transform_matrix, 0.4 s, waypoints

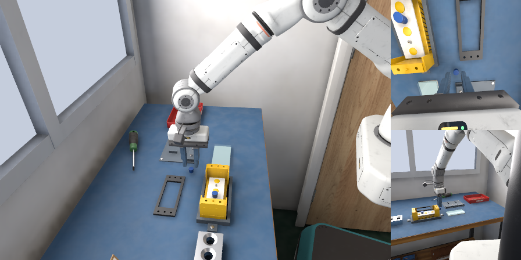R 625 273 838, -1 -1 -100, 96 29 -1, 24. Camera 318 852 1371, 38 -76 -54, -90 -43 -3
matrix: -0.286 0.958 -0.011 0.625 0.958 0.286 -0.007 0.273 -0.003 -0.013 -1.000 0.838; gripper: 0.024

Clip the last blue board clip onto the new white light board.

matrix: -0.286 0.958 -0.004 0.625 0.958 0.286 -0.006 0.272 -0.005 -0.006 -1.000 0.815
